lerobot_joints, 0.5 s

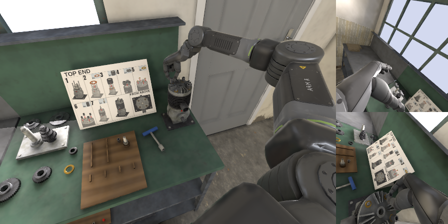R joints 95 61 -99 69 111 -53 -28, 571 -409 1059, -1 0 -100, 86 50 0, 1, tips 15 37 124, 16 59 125, 7 45 62, -10 43 56, -22 41 51. L joints 76 117 -16 132 103 -65 107, 281 351 1432, 71 -55 -43, -63 -78 -3, 96, tips 15 12 123, 21 -106 124, 4 -106 125, -13 -107 122, -28 -104 102. Torso joints 379. Base. Head -34 45. Camera 58 -45 1473, 58 -39 -71, -55 -83 0
{"right_j1.pos": 95.2, "right_j2.pos": 60.6, "right_j3.pos": -99.5, "right_j4.pos": 69.2, "right_j5.pos": 110.7, "right_j6.pos": -52.8, "right_j7.pos": -27.8, "right_grip.pos": 1, "right_thumb_x.pos": 14.9, "right_thumb_y.pos": 36.5, "right_thumb_z.pos": 124.2, "right_index_x.pos": 15.7, "right_index_y.pos": 59.2, "right_index_z.pos": 125.2, "right_middle_x.pos": 6.8, "right_middle_y.pos": 45.0, "right_middle_z.pos": 62.2, "right_ring_x.pos": -9.7, "right_ring_y.pos": 42.6, "right_ring_z.pos": 55.6, "right_little_x.pos": -21.7, "right_little_y.pos": 41.3, "right_little_z.pos": 51.0, "left_j1.pos": 75.5, "left_j2.pos": 117.4, "left_j3.pos": -16.5, "left_j4.pos": 131.9, "left_j5.pos": 103.0, "left_j6.pos": -65.1, "left_j7.pos": 106.9, "left_grip.pos": 100, "left_thumb_x.pos": 15.0, "left_thumb_y.pos": 12.0, "left_thumb_z.pos": 123.1, "left_index_x.pos": 21.1, "left_index_y.pos": -105.7, "left_index_z.pos": 124.2, "left_middle_x.pos": 4.0, "left_middle_y.pos": -106.2, "left_middle_z.pos": 125.3, "left_ring_x.pos": -12.6, "left_ring_y.pos": -106.9, "left_ring_z.pos": 121.5, "left_little_x.pos": -28.2, "left_little_y.pos": -104.4, "left_little_z.pos": 102.2, "t1.pos": 378.9, "forward.pos": 0.0, "left.pos": 0.0, "turn_left.pos": 0.0, "pan.pos": -33.7, "tilt.pos": 45.3}

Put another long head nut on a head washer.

{"right_j1.pos": 94.5, "right_j2.pos": 60.5, "right_j3.pos": -99.3, "right_j4.pos": 69.3, "right_j5.pos": 110.6, "right_j6.pos": -52.1, "right_j7.pos": -27.9, "right_grip.pos": 0, "right_thumb_x.pos": 16.0, "right_thumb_y.pos": 49.5, "right_thumb_z.pos": 119.4, "right_index_x.pos": 17.6, "right_index_y.pos": 45.5, "right_index_z.pos": 120.2, "right_middle_x.pos": 6.7, "right_middle_y.pos": 45.0, "right_middle_z.pos": 62.1, "right_ring_x.pos": -9.8, "right_ring_y.pos": 42.8, "right_ring_z.pos": 55.3, "right_little_x.pos": -21.3, "right_little_y.pos": 41.3, "right_little_z.pos": 51.1, "left_j1.pos": 75.4, "left_j2.pos": 117.3, "left_j3.pos": -16.4, "left_j4.pos": 131.9, "left_j5.pos": 102.9, "left_j6.pos": -65.1, "left_j7.pos": 106.9, "left_grip.pos": 100, "left_thumb_x.pos": 15.0, "left_thumb_y.pos": 11.9, "left_thumb_z.pos": 123.1, "left_index_x.pos": 21.1, "left_index_y.pos": -105.6, "left_index_z.pos": 124.3, "left_middle_x.pos": 4.0, "left_middle_y.pos": -106.2, "left_middle_z.pos": 125.3, "left_ring_x.pos": -12.6, "left_ring_y.pos": -106.9, "left_ring_z.pos": 121.5, "left_little_x.pos": -28.2, "left_little_y.pos": -104.3, "left_little_z.pos": 102.2, "t1.pos": 378.9, "forward.pos": 0.0, "left.pos": 0.0, "turn_left.pos": 0.0, "pan.pos": -33.6, "tilt.pos": 45.3}
